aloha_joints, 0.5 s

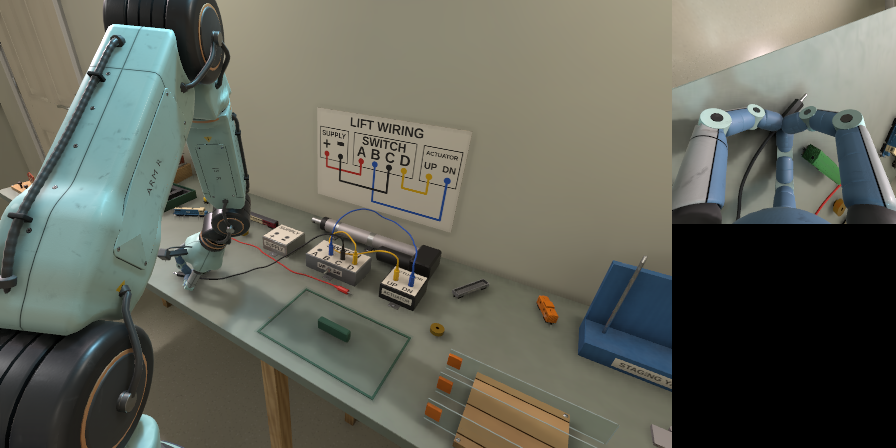R joints -28 36 118 77 33 -85, 329 355 867, -12 59 -80, 77 57 30, 2, tips 0 -10 132, 5 3 130, -8 6 132. Torso joints 284. Base. Camera -55 -287 1391, 74 45 -49, 53 -85 2
[-0.490, 0.630, 2.051, 1.341, 0.574, -1.490, 0.01, 0.000, -0.010, 0.132, 0.005, 0.003, 0.130, -0.008, 0.006, 0.132, 0.284, 0.000, 0.000, 0.000]

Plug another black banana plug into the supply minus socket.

[-0.492, 0.592, 2.059, 1.296, 0.581, -1.434, 0.00, 0.000, -0.003, 0.128, -0.001, 0.000, 0.126, 0.001, 0.000, 0.125, 0.284, 0.000, 0.000, 0.000]
